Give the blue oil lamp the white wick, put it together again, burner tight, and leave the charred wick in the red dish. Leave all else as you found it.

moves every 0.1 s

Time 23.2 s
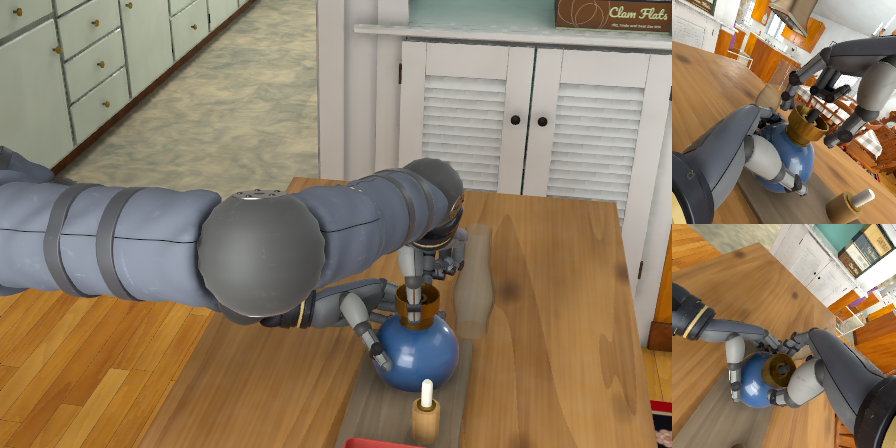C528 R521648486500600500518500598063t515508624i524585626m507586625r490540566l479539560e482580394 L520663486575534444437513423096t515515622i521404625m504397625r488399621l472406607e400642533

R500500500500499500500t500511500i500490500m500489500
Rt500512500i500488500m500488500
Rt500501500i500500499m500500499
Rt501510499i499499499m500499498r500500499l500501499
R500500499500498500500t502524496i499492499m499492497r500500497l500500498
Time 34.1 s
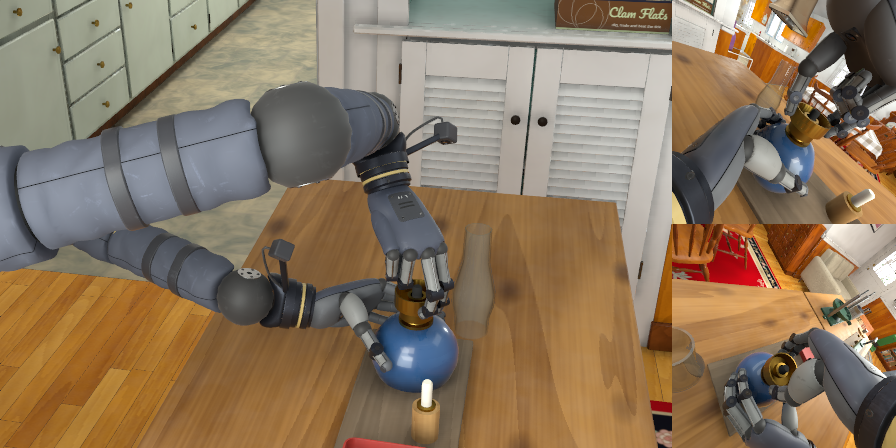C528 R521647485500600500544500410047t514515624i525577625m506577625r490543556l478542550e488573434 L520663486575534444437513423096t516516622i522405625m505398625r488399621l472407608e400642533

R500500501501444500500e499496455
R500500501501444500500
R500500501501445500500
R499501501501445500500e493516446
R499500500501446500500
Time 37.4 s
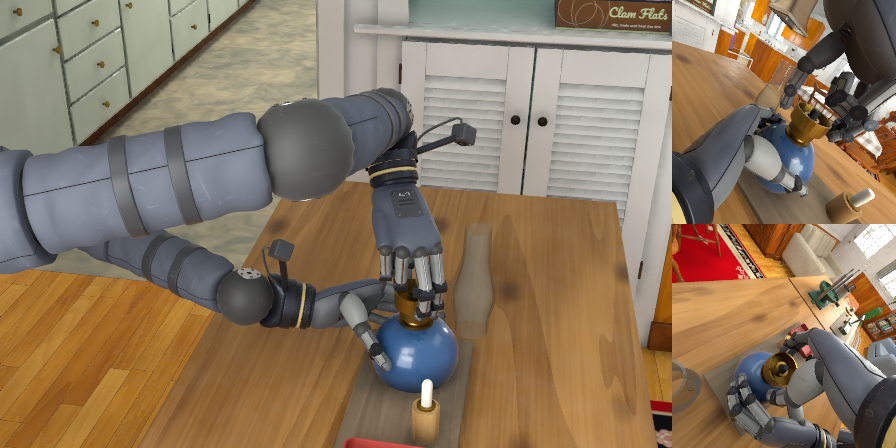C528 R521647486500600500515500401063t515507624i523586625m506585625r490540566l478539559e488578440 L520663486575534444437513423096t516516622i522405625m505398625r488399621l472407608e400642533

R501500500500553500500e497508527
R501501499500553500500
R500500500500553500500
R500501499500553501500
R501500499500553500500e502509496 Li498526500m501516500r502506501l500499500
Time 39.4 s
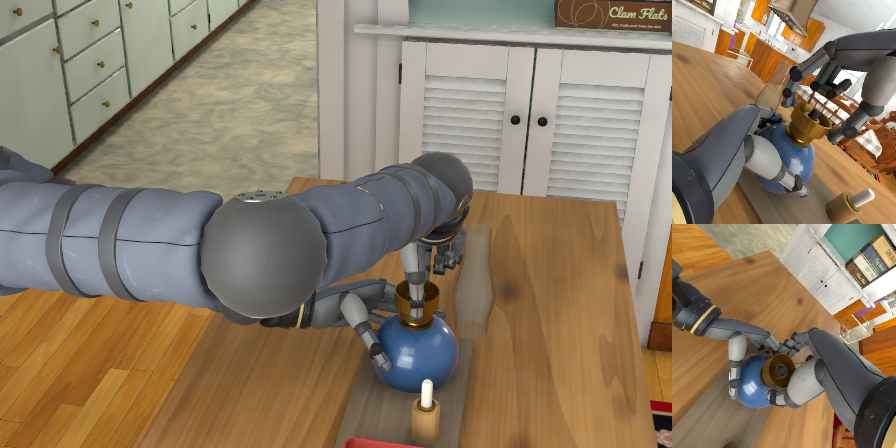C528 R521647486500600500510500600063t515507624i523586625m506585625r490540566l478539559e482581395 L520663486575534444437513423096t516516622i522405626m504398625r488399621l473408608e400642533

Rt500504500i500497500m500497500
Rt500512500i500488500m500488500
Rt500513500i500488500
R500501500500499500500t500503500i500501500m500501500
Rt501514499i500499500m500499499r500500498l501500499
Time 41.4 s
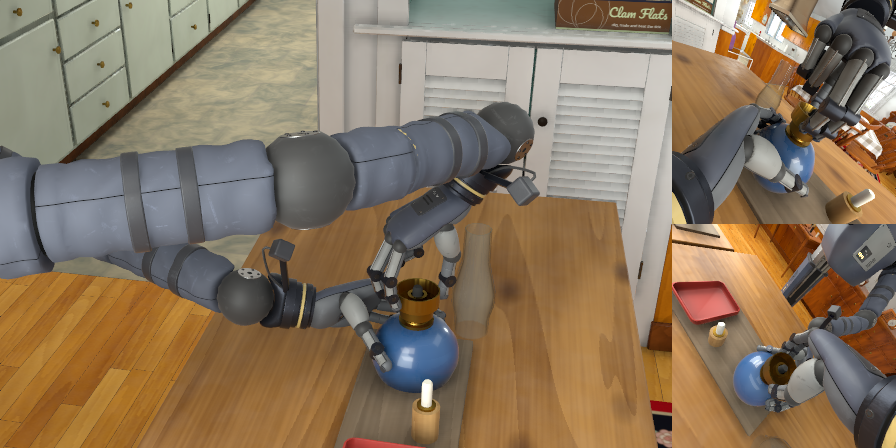C528 R521646485501600501407501464047t516516625i524578625m506578625r490542556l478541551e488587445 L520663486575534444437513423096t516516622i522405626m504398625r488399621l473407607e400642533

R500499501499445500500m500485496
R500499501499445500500
R500499501499445500500t500532491i498483497m500483495
R499499501500445500500e500479488
R499499501500445500500
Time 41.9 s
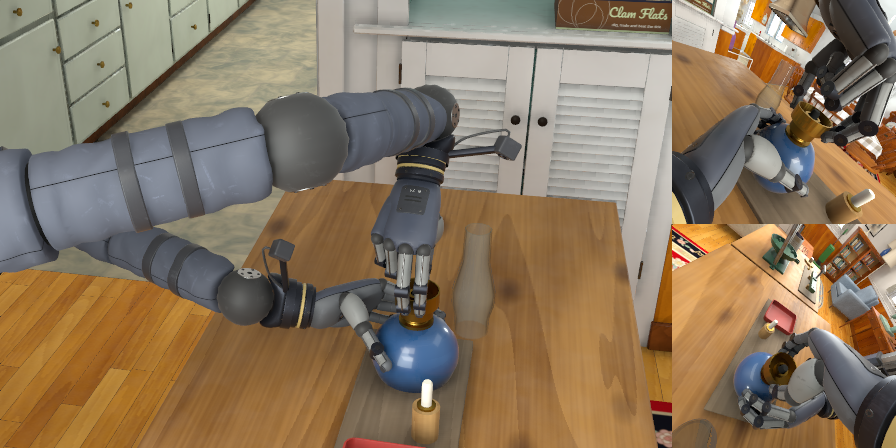C528 R521646485500600500480500402047t515516624i524578625m506579625r490543556l478541551e487578445 L520663486575534444437513423096t516516622i522405626m504398625r488399621l473407607e400642533

R500500501500445500500
R500500501500445500500
R500500501500445500500
R500500500500446500500
R500500500500446500500t504532491m499482495
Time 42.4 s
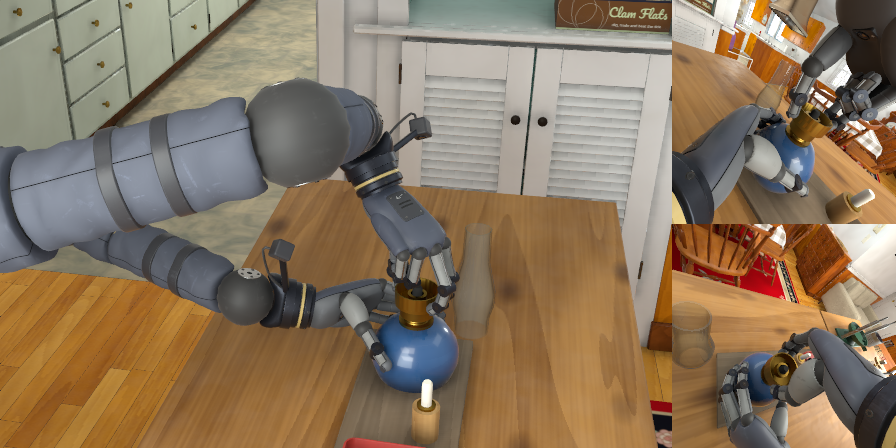C528 R521646486500600500566500425047t513516624i524578625m507579625r490543556l478541551e487571429 L520663486575534444437513423096t516516622i522405626m504398625r488399621l473407607e400642533

R499500500500446500500e499510450
R500500500500446500500
R500500500500447500500
R500500500500447500500
R500500500500448500500t504534491
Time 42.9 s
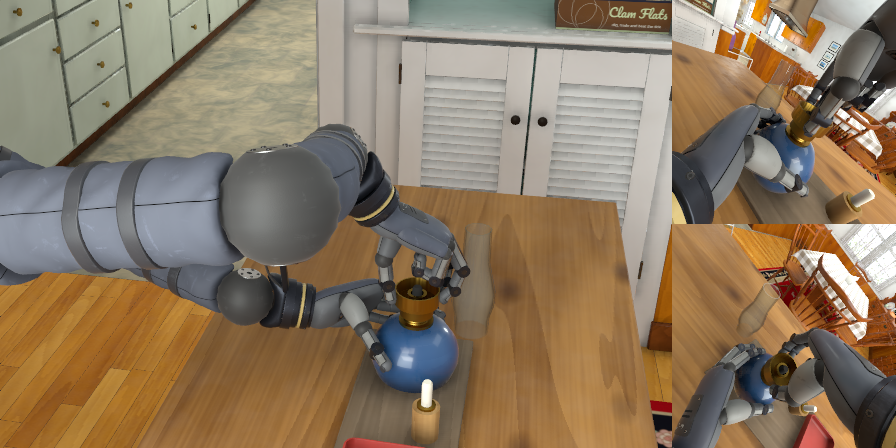C528 R521646485500600499597500525047t514516624i524577625m506579625r490543556l478541551e484576402 L520663486575534444437513423096t516516622i522405626m504398625r488399621l473407607e400642533

R500500500501454500500
R501501500501460500500e492505480
R501501501500464500500
R501499501500476500500
R501497501501490500500
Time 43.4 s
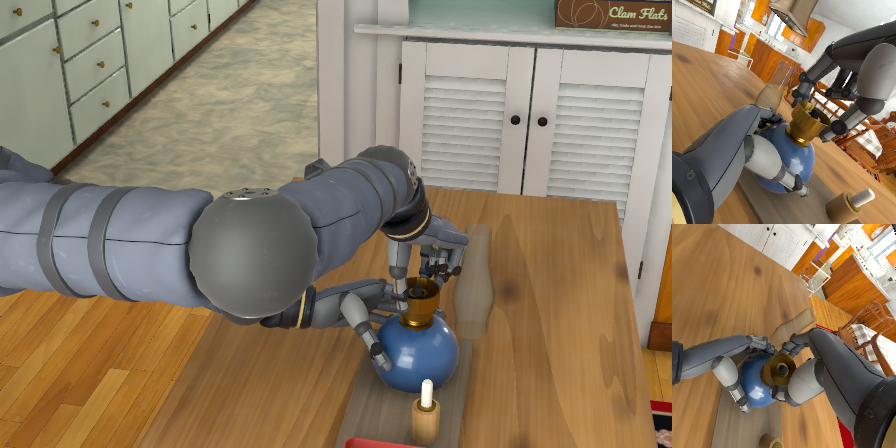C528 R521646485500600500559500581047t515515624i524577625m506578625r490543556l478541551e481579392 L520663486575534444437513423096t516516622i522405626m504398625r488399621l473407607e400642533

hold
R500498501
hold
Lt496464506m502515500r501505501l501502501
R500499500
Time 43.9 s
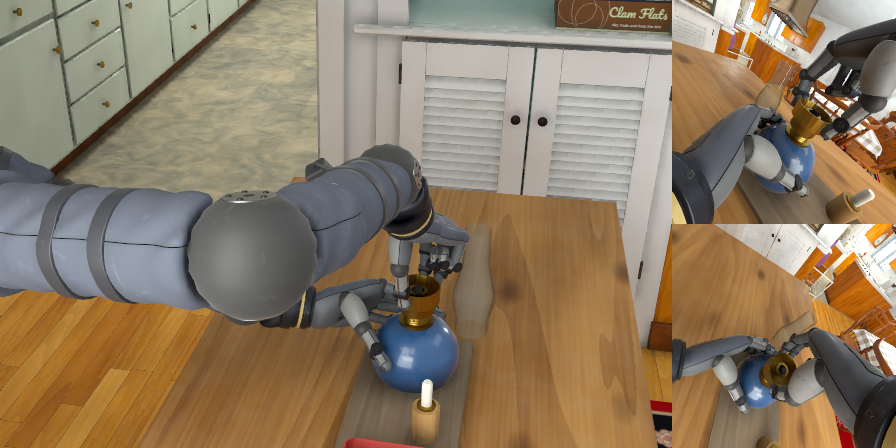C528 R521645486500600500557500582047t515515624i524577625m506578625r490543556l478541551e480579392 L520663486575534444437513423096t516516622i522405626m504398625r488399621l473407608e400642533

R500491500
R500480500
R502472499
R505470499500501500500
R519482498500506500500
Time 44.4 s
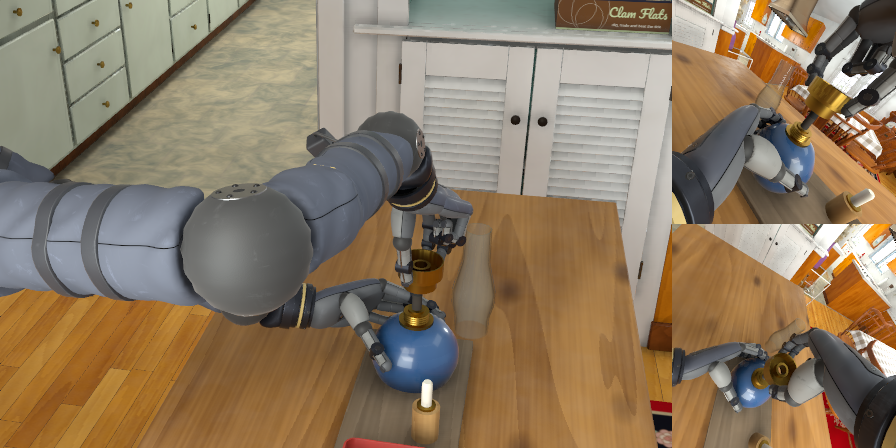C528 R522635485500600501558499582047t515515624i524577625m506578625r490543556l478541551e480577391 L520663486575534444437513423096t516516622i522405626m505398625r488399621l473407608e400642533

R536499498499511500500e506493515
R545511497499513500500e508495520
R545515497500513500500e509500521
R540521496500511500500e509505520
R534527497500508500500e509508520
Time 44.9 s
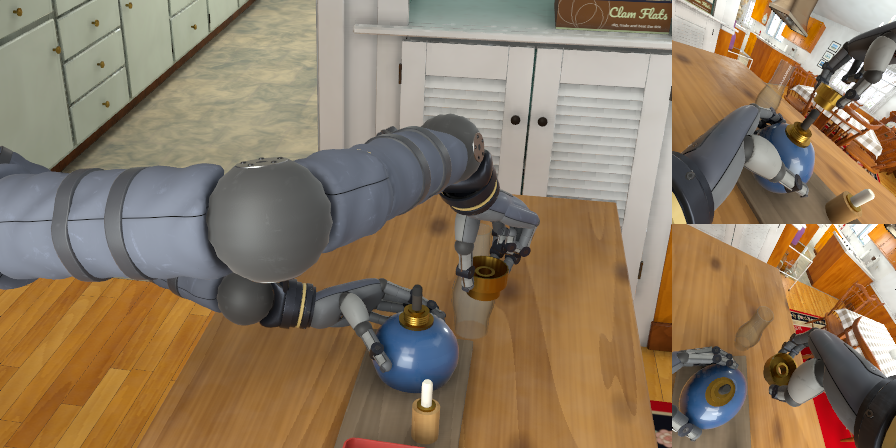C528 R543639484499600500573501568047t515515624i524577625m506578625r490543556l478541551e484576400 L520663486575534444437513423096t516516622i522405626m505398625r488399621l473407608e400642533

R526535498500506499500e508511518
R520541499500504499500
R515543498e507522513
R511543498e505526509
R508536499e503520508
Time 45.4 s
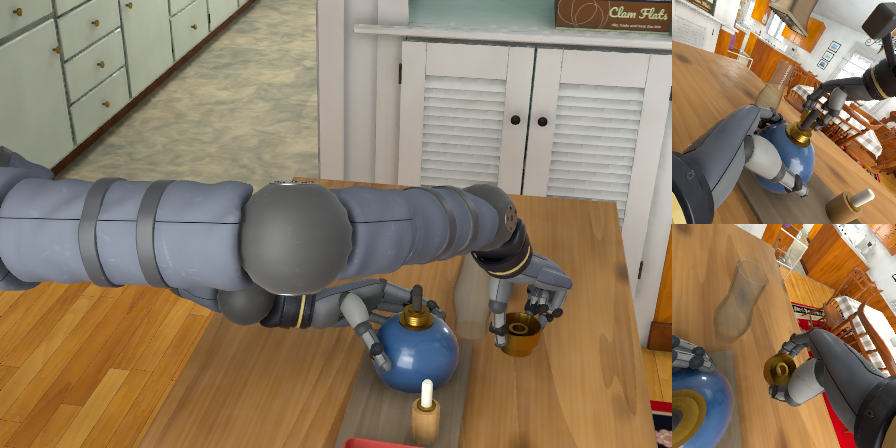C528 R553660483500600500577501563047t515515624i524577625m506578625r490543556l478541551e487586408 L520663486575535444437513423096t516516622i522405626m505398625r488399621l473407608e400642533

R505526500e503512509
R502518500
R500515499
R500509500
hold
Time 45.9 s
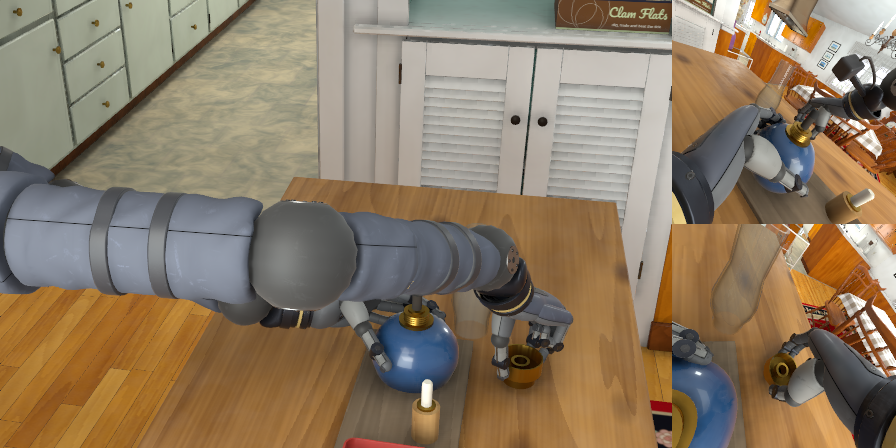C528 R554670483500600500577500563047t515515624i524577625m506578625r490543556l478541551e488591411 L520663486575535444437513423096t516516622i522405626m505398625r488399621l473407608e400642533

R500501500
hold
Rt503529493i498486497m500486496
Rt501512499i499494500m500494499
Rt500499500i500501500m500501500
R500501500500499500500t500498500i500502500m500502500
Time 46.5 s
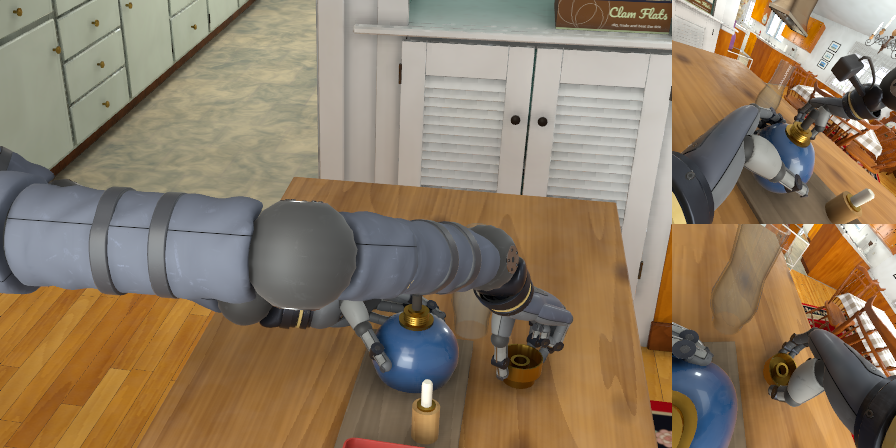C528 R554670483500600500577500563050t515514625i523578626m506579625r490543556l478541551e488591412 L520663486575534444437513423096t516516622i522405626m505398625r488399621l473407608e400642533

R500500500t500498500i500503500m500503500
R501491499t500497500i500504500m500504500
R500480500t500493500i500506500m500507500r500498504l500500502
R497468500500503500500t500495500i500504500m500504500l500499503
R492461501500506500500t500498500m500501500r500498507l501497504
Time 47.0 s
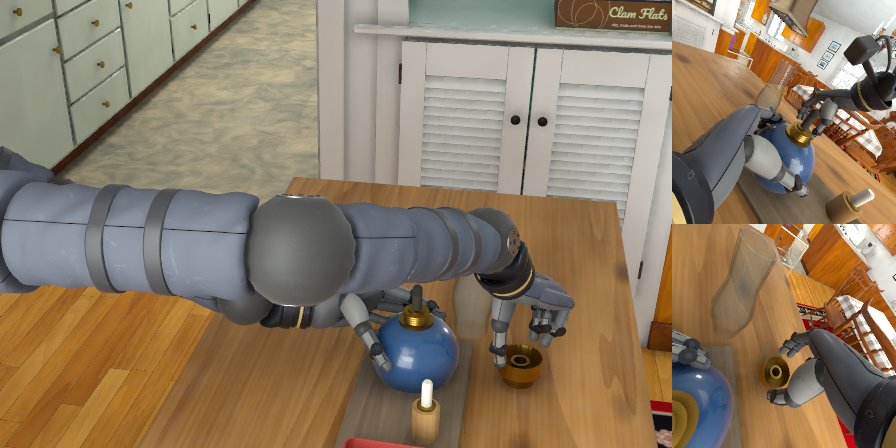C528 R554663483500600500578500563063t515507625i523585626m506586625r490542559l478541553e488587409 L520663486575534444437513423096t516516622i522405626m505398625r488399621l473407608e400642533

R487457501500508500500r500500504l501498505
R483456501500510500500t500501500m501499500r500500504l500500503
R480459501500511500500r500500502l500500503e494480489
R477463502500510501500r500500502e494481491
R472472502500508501500e494486490
